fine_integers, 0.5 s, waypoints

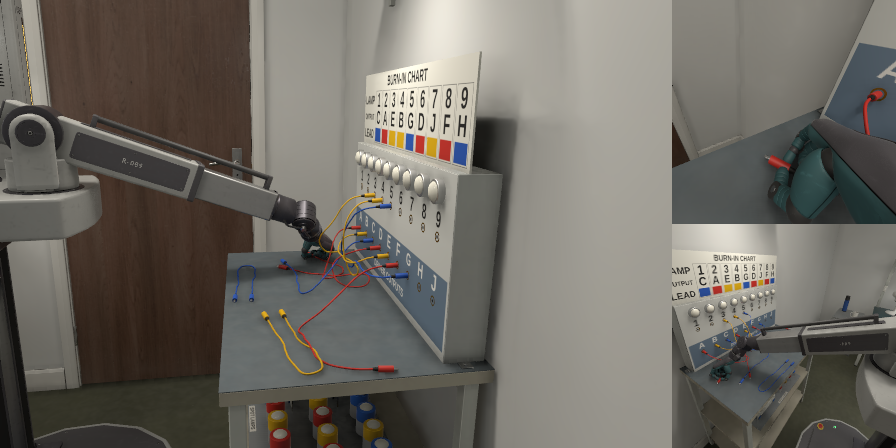R 721 215 -6, -19 39 -90, 89 45 1, 0, tips 20 37 102, 19 58 102, 7 33 77, -8 29 69, -17 31 60. Base. Camera 398 -1246 469, 26 94 -23, 97 -26 2
72116,21518,-608,-14316,-23394,-3358,0,2001,3691,10220,1928,5798,10237,698,3299,7658,-817,2900,6937,-1674,3129,6040,0,0,0

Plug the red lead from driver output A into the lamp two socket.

72150,21763,-142,-14302,-23398,-3332,0,1904,4614,9820,2005,5012,9866,707,3218,6937,-802,2858,6304,-1667,3127,5772,-7,32,-1
